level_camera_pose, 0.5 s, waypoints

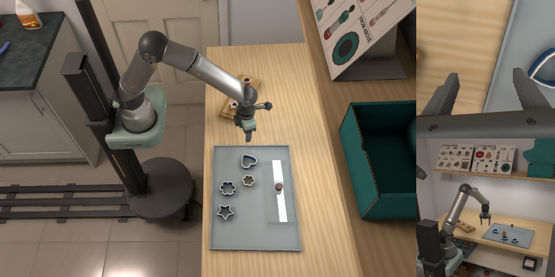R 74 1128 805, -1 100 1, 27 1 -96, 65. Camera 2087, -6 82 57, 100 7 0
R519782451499600501527501404065

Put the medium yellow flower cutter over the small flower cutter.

R519785404500600500530500405065
